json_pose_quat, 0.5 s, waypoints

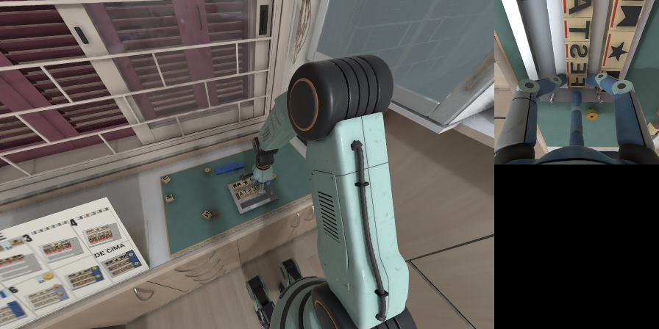R 416 -50 44, 0 0 -100, 88 -48 0, 29, tips 0 -24 146, 20 13 146, -16 9 145. Base. Camera 49 178 685, 60 -26 -75, -40 -92 0
{"arm": {"position": [0.416, -0.050, 0.044], "rotation": [0.001, -0.860, -0.510, 0.002], "gripper": 0.029, "thumb": [0.000, -0.024, 0.146], "index": [0.020, 0.013, 0.146], "middle": [-0.016, 0.009, 0.145]}, "base": [0.000, 0.000, 0.000]}

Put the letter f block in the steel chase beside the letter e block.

{"arm": {"position": [0.415, -0.047, 0.044], "rotation": [0.001, -0.861, -0.509, 0.002], "thumb": [0.000, -0.025, 0.146], "index": [0.021, 0.014, 0.146], "middle": [-0.017, 0.010, 0.145]}}
